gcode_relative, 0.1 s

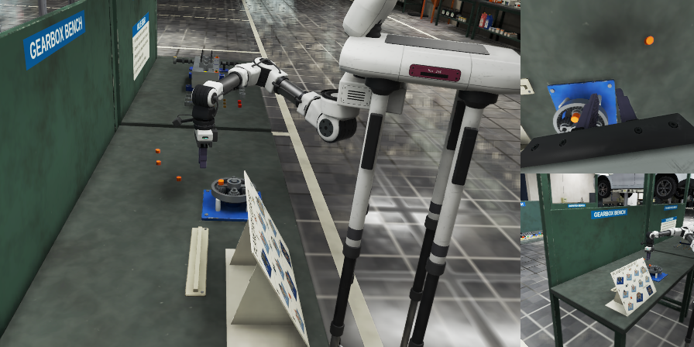R 640 198 121, 0 0 -100, 46 -89 0, 31. Base. Camera 76 1652 786, 22 -89 -41, -96 -27 7

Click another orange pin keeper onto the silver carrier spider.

G91 G1 X18.9 Y-11.6 Z-2.0
